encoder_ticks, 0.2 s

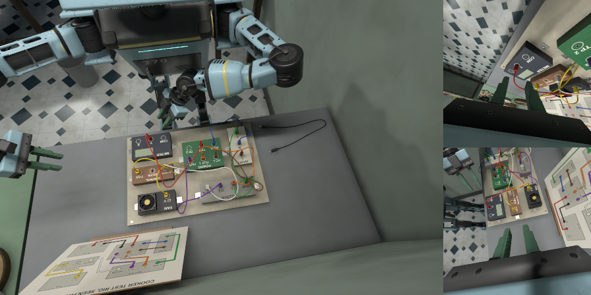R joints 136 62 -92 82 -51 91 -64, 529 -333 295, 0 57 -82, 100 -1 0, 25. L joints 131 25 -106 133 65 -44 52, 349 -51 147, 15 -60 -79, 94 33 -7, 34. Torso joints 396. Base. Camera 838 93 932, -40 7 -91, 16 99 0
3593,2749,1001,2979,1468,3079,1320,25,3542,2331,844,3566,2790,1552,2636,34,396,0,0,2048

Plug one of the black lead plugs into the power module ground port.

3596,2749,1002,2979,1468,3081,1321,25,3579,2440,844,3600,2935,1564,2632,46,394,0,0,2048
